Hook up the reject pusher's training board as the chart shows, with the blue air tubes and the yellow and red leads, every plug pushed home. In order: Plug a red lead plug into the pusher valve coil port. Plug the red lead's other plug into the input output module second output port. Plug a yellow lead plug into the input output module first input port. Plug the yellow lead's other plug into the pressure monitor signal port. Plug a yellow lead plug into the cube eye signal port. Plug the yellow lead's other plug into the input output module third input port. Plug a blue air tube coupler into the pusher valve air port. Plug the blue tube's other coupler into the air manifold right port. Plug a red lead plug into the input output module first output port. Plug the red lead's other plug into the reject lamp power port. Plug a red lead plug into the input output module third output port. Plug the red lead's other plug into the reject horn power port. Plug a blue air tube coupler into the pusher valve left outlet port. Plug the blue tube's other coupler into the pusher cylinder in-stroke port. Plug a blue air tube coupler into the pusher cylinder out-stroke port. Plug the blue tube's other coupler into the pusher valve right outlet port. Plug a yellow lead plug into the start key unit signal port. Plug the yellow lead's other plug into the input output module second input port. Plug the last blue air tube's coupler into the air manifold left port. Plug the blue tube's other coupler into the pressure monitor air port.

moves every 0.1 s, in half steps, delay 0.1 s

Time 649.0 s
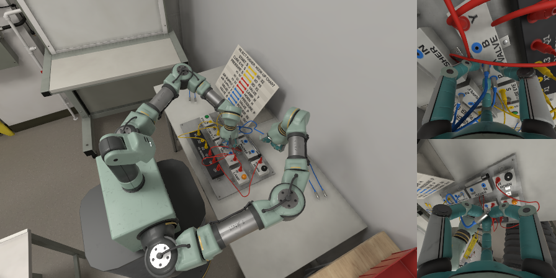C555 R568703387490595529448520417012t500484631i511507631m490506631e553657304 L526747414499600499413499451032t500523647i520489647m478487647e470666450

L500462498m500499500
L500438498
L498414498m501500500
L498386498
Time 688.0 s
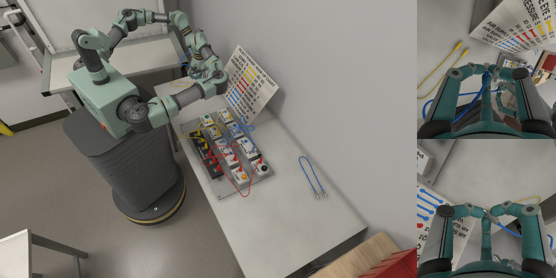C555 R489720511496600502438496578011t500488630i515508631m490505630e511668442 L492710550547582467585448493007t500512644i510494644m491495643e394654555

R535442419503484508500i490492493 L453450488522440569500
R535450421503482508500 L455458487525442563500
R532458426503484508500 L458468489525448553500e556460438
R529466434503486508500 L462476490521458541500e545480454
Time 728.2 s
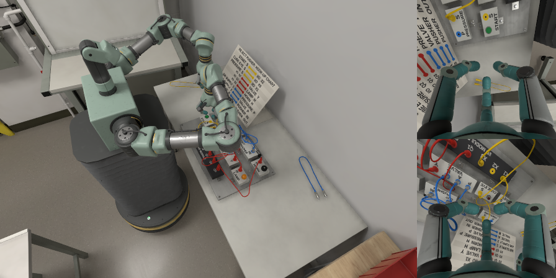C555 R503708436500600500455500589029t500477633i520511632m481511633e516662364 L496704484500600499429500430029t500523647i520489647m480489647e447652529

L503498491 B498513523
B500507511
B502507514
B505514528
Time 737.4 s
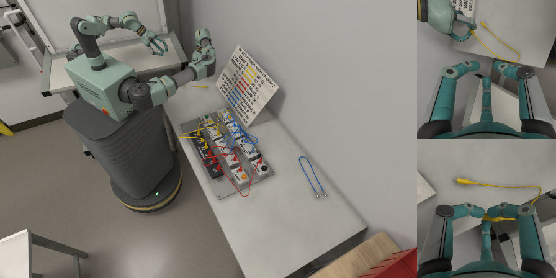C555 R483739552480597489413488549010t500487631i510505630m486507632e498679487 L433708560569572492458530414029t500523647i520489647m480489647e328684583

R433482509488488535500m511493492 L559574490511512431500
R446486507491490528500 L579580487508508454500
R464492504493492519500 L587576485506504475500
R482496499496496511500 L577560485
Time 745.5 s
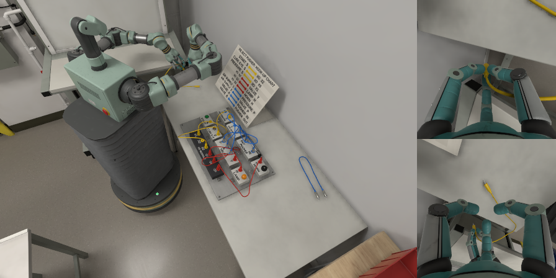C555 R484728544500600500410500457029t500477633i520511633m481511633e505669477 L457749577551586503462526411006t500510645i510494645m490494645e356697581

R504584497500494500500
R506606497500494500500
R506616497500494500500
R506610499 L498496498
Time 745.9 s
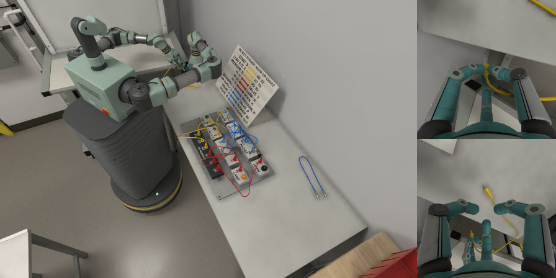C555 R485741544500600499411500454029t500477633i520511633m481511633e506676477 L456749577551586503462526411006t500510645i510494645m490494645e356697581

R502600498502498500500
R502582498
R500566498
R500548498
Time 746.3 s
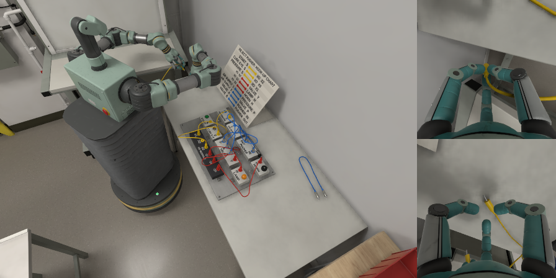C555 R485758544500600499412500453029t500477633i520511633m481511633e505687477 L456749577551586503462526411006t500510645i510494645m490494645e356697581

R498532498
R500518498
hold
hold
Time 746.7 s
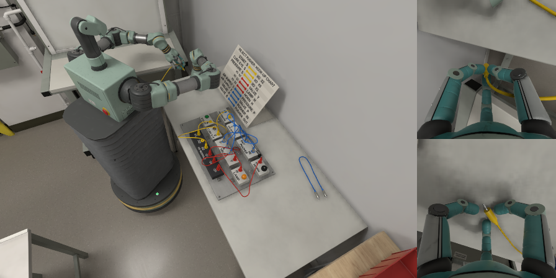C555 R486765544500600500412500453029t500477633i519511632m481511632e504691477 L456749577551586503462526411006t500510645i510494645m490494645e356697581

Rt500504500i497498500m503498500
Ri496498500m504498500
Rt500504500
R497502496t500503501i497498501m504498501
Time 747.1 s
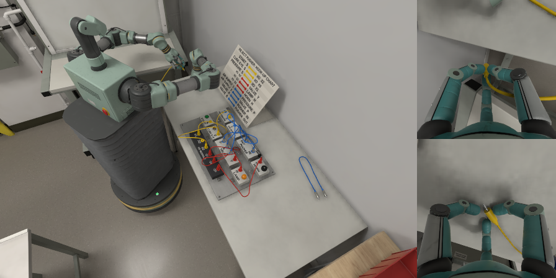C555 R486765544500600500412500453024t500480632i517510632m483510632e504691477 L456749577551586503462526411006t500510645i510494645m490494645e356697581

Rt500503501i497498501m503498501
Rt500503501i496498501m504498501
Rt500504500i500501500m499500500
Rt500504500i501501500m499501500
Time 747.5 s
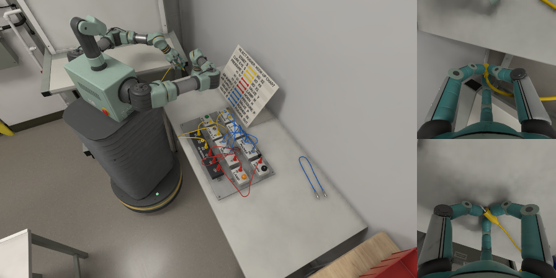C555 R485765544500600500412500453016t500484633i514508632m486508633e504691477 L456749577551586503462526411006t500510645i510494645m490494645e356697581

Rt500501499i496498498m504498498
Rt500503497i491494495m509495495
Rt500505496i488492493m512493493
Ri489494493m510496494
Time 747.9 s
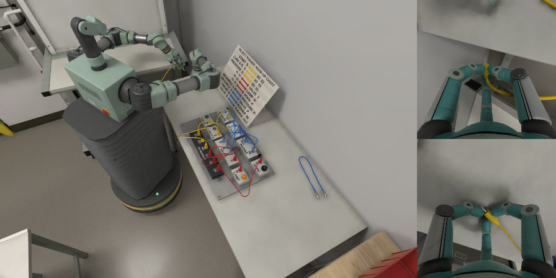C555 R486765544500600500412500453013t500486632i514508632m488506631e504691477 L456749577551586503462526411006t500510645i510494645m490494645e356697581

Ri490494494m507499496
Rm507500497
hold
hold
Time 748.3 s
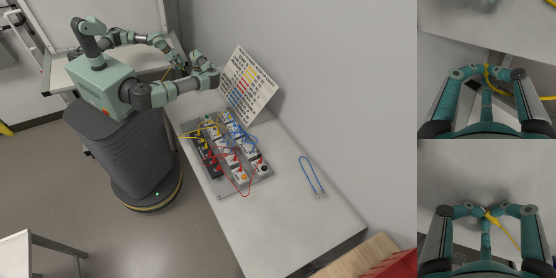C555 R485765544500600500412500453010t500487631i513507631m490503630e504692477 L456749577551586503462526411006t500510645i510494645m490494645e356697581

R500494498
R500488498
R500480498m508501496
R500468498i490493493 L500496498
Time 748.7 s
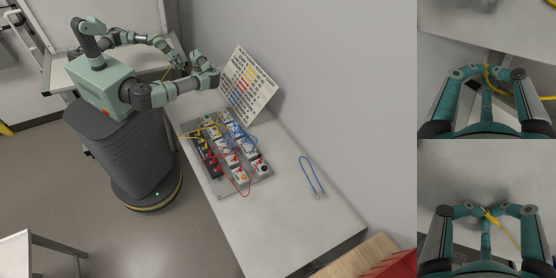C555 R486765544500600500412500453010t500487631i513507632m490504630e504691477 L456749577551586503462526411006t500510645i510494645m490494645e356697581

R497450496 L498486498
R497430496 L498470498498498500500i480512486m522513484
R495400497 L498434498494494503500
R495374497500502500500 L498400498491486508500
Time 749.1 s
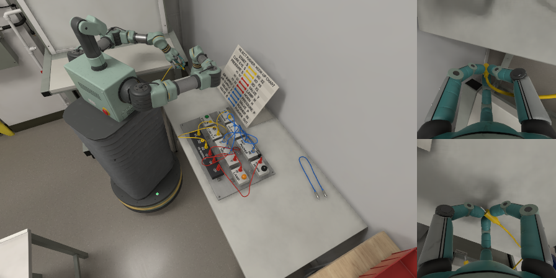C555 R486758544500600500412500453010t500487631i514507632m490504630e505687477 L456747577551586503462525411006t500510645i510494645m490494645e356696581

R493352495502512502500 L498374498486474515500
R490344491504522501500 L497368496479462520500e544412499
R488348488509538503500i489493492m508501496e506428485 L498374498474448527500
R486358488513550504500e506438479 L497386496472440529500
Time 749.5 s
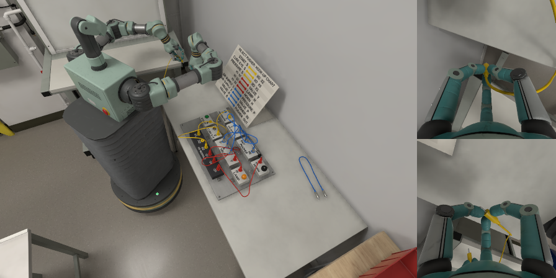C555 R485737544500600501410500457010t500487631i514507632m490504630e507674475 L456730577545589503472517405006t500511645i510494645m490494645e359684582

R484374487515562506500e508456474 L496402499473432533500
R484382487517568507500e506458477 L496410499475430535500
R484390487518574509500e506470479 L496420499480428536500
R481402485518578513500m507502497e508478476 L494430499484428535500
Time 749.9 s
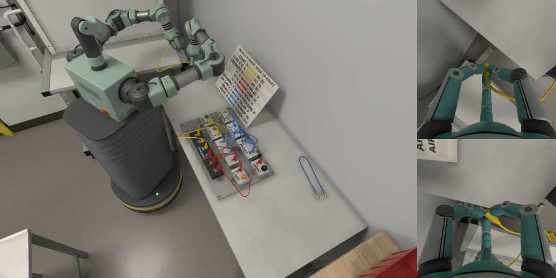C555 R483714542499600510401500488010t500487631i514507632m490505630e508664471 L455713577528596501507499400006t500510645i510494645m490494645e369669579

R483414485519580515500e508488478 L494442499489430532500
R484424487519578517500 L494450499493436530500
R484438489517568517500 L494460499496450523500
R486450490515558516500 L494470499497464519500
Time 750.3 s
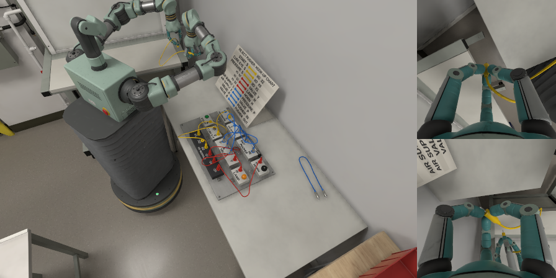C555 R480700540499598521406492532010t500487631i514507632m490505631e510661466 L454703577508600500546497411006t500510645i510494645m490494645e379657573

R488466492510542512500 L494480499500480510500
R491476495506530509500 L494486499
hold
hold
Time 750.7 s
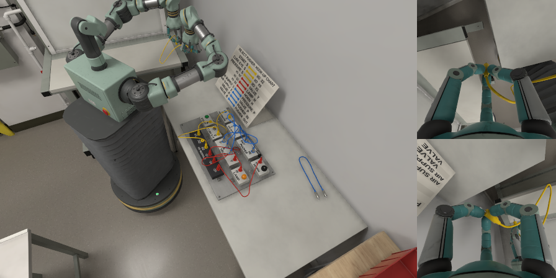C555 R478693539498596529419482556010t500487631i514507632m490505631e511661464 L453699577500600500560500420006t500510645i510494645m490494645e384653570

hold
L498498498500500500500
hold
hold
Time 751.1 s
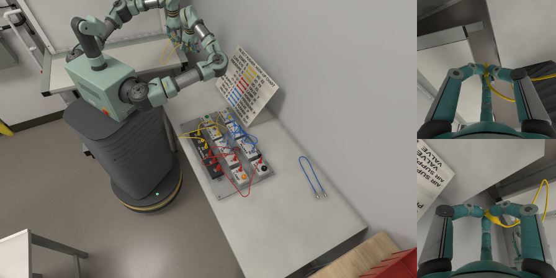C555 R478692539498596529421481559010t500487631i514507632m490505631e511661464 L453699577500600500560500420006t500510645i510494645m490494645e383652569

hold
Rt500503498i488493491m507503498 B498497500
B495492500
L497496496 B491485500
B487477500
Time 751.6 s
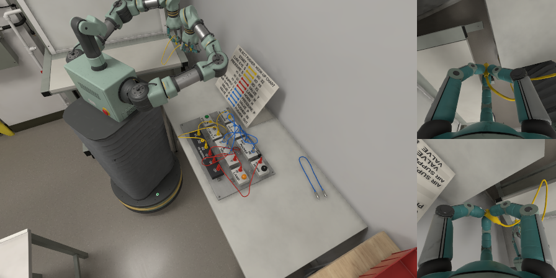C555 R478693538498596529421481559010t500487631i514507632m490505631e511661463 L453699577500600500560500420006t500510645i510494645m490494645e384652568

B482470501
B478463501
B474458501
B471452501
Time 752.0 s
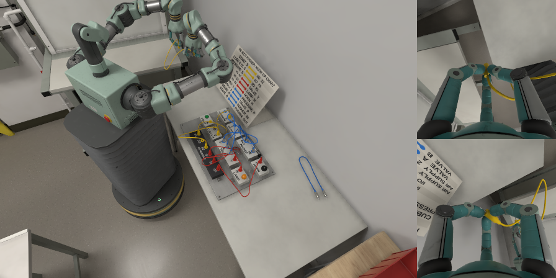C555 R484692526498596529421481558010t500487631i514507632m490506631e517661451 L458699564500600500560500420006t500510645i510494645m490494645e389652556

B469448501
R499498496502500500500 B467444500
B465441500
B463438501
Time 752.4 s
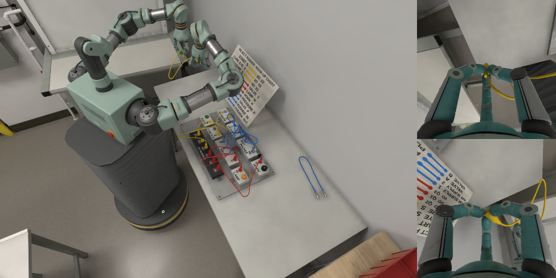C555 R493692503498596529421481558010t500487631i514507632m490506631e526661429 L468699542500600500560500420006t500510645i510494645m490494645e399652533

R499496496 B462436501
B461435501
B461436501
B462437501
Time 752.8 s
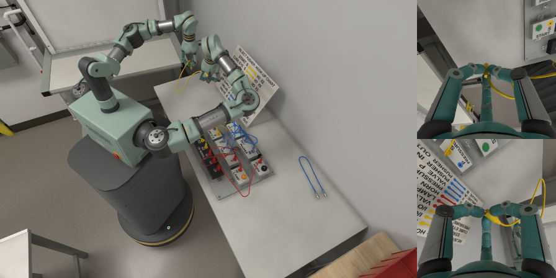C555 R505692475498596530421481558010t500487631i514507632m490506631e538661401 L480699513500600500560500420006t500510645i510494645m490494645e410652505

B464439501
B466441501
B467445501
B469449501
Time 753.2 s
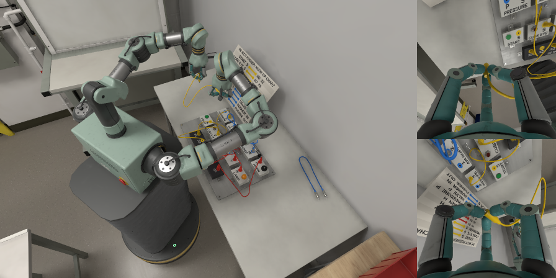C555 R517692448498595530421480558010t500487631i514507632m490506631e550661374 L491699486500600500561500420006t500510645i510494645m490494645e422652478

B473454501
B476460500
B480467500
B483473500
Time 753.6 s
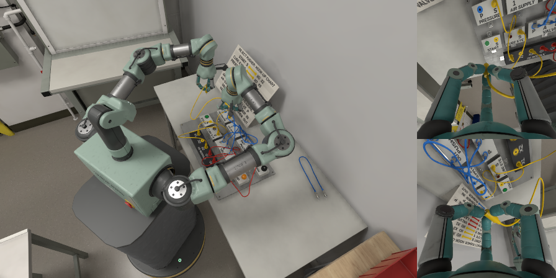C555 R526692428498595530421480557010t500487631i514507632m490506631e559661354 L500698465500600500561500421006t500510645i510494645m490494645e431652457

Rt501503499i488493490 B488479501
B492487501
B497494500
hold
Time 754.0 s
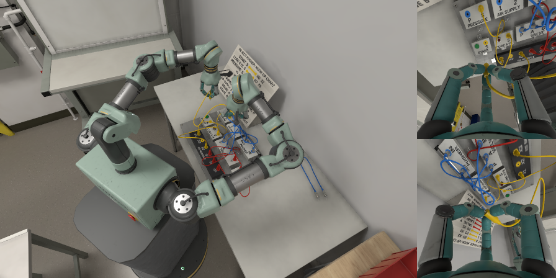C555 R530692418498595530420480557010t500487631i514507631m490506631e563661345 L504699456500600500561500421006t500510645i510494645m490494645e435653448

hold
hold
hold
hold
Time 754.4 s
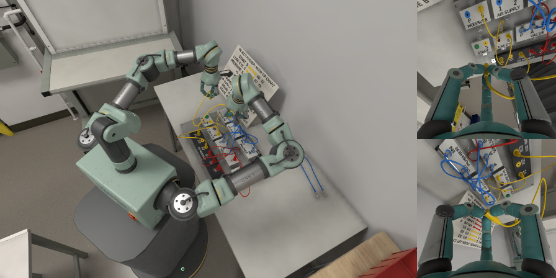C555 R530692419498596529420481557010t500487631i514507631m490506631e563661344 L504699457500600500561500421006t500510645i510494645m490494645e435653447

hold
Li479511486m522514483
hold
hold
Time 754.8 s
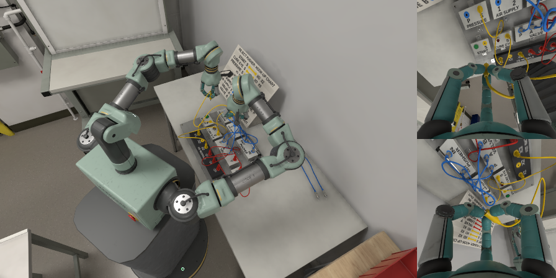C555 R530692418498595530420480557010t500487631i514507631m490506631e564661344 L505699456500600500561500421006t500510645i510494645m490495644e435652447

hold
hold
L498500498
L496510499
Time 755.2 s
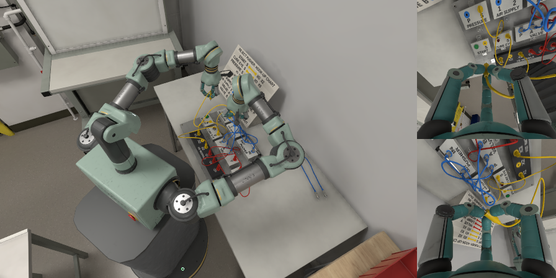C555 R530692418498596529420480557010t500487631i514507631m490506631e564661344 L505699456500600500561500421006t500510645i510494645m490495644e435652447

R498498500 L496526501
R498498502 L496556501
R497498505 L496584503
R497498505 L496614503
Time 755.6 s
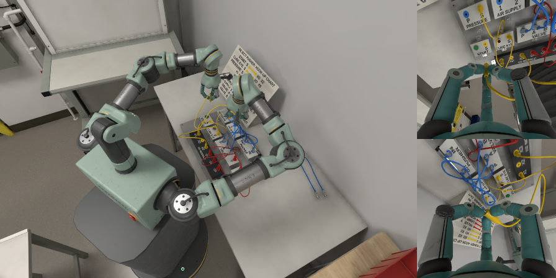C555 R530692418498596530420480557010t500487631i514507631m490506631e564661344 L504704456500600500561500421006t500510645i510494645m490495644e435655448

R497498505 L497630505
R497498505 L496628503
R497496505 L496614503
L496590501e503570504
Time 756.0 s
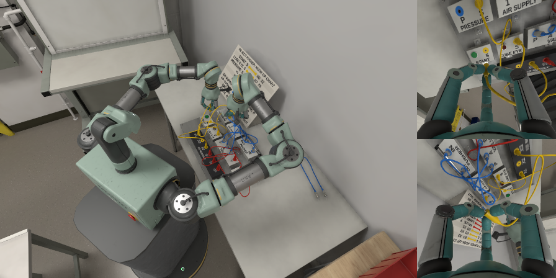C555 R530693419498596529420481557011t500487631i514507631m490506631e563661345 L504725457500600500561500421006t500510645i510494645m490495644e434668451

L496566499
R498498498500502500500 L498540498
R498498498 L498518498
hold
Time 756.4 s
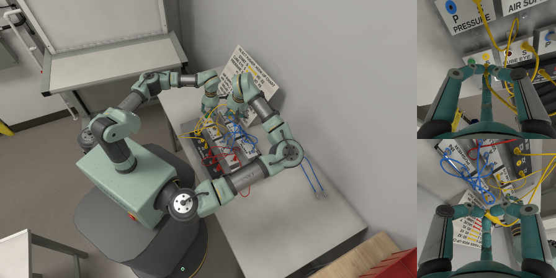C555 R530692420498596529421480558011t500487631i514507631m490506631e563661345 L504736457500600500561500421006t500510645i510494645m490495644e434677452

L498500498
hold
hold
hold
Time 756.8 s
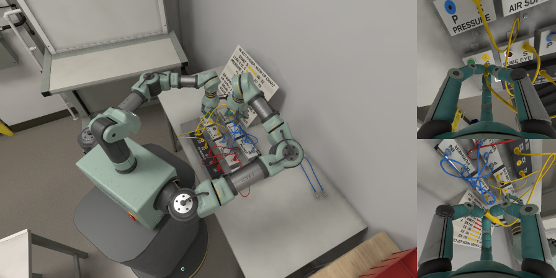C555 R530692420498596529421480558011t500487631i514507631m490506631e563661345 L504737457500600500561500421006t500510645i510494645m490495644e434678452

L498504498
L500512500502500498500
L500522500
L500524498504500497500
L498522498
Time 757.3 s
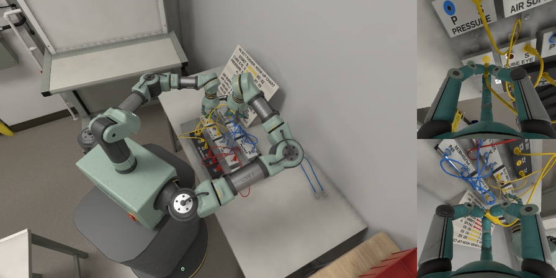C555 R530692420498596529421480558011t500487631i514507631m490506631e563661345 L505740458501600501561500421006t500510645i510494645m490495644e434680452

L498516498
L496512499
L494510499
L494508499
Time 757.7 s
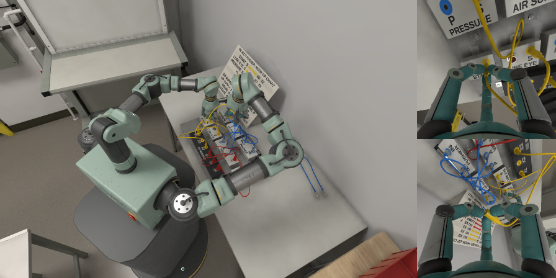C555 R530692420498596529421480558011t500487631i514507631m490506631e563661345 L505743458501600502561501421006t500510645i510494645m490495644e433682452

L494508499
L498506498
L498508498
Lt500482489i477513483m525515479
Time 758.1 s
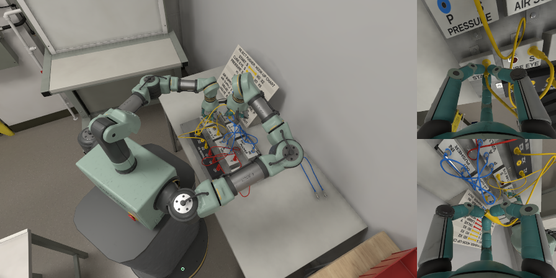C555 R530692420498596529421480558011t500487631i514507631m490506631e563661345 L504744458501600502561501421006t500510645i510494645m490495644e433683452

Lt500480488i474515480m528516476
Lt500477486i471516477m530517473
hold
hold
L496508499
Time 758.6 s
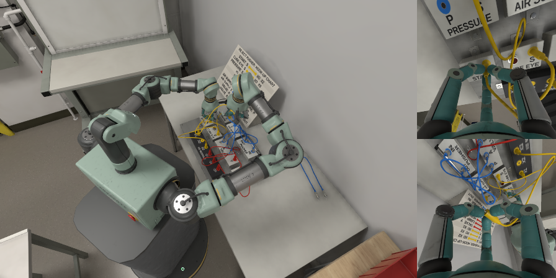C555 R530692420498596529421480558011t500487631i514507631m490506631e563661345 L505745458501600502561501421006t500510645i510494645m490495644e433683452

L496514499
L496520499
L496520499
L496524499
